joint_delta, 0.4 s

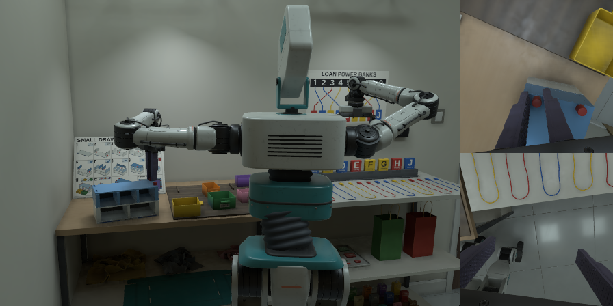R joints 129 57 -106 101 -66 103 -136, 419 -301 1138, 0 0 -100, 0 -100 0, 128. L joints 78 99 -71 103 -87 97 -37, 318 547 1001, 0 0 -100, -67 -74 0, 22. Torso joints 386. Base. Camera -1283 133 1416, 98 5 -19, 6 -100 1

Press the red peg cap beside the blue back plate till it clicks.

L502499507498502509499507 B500500500
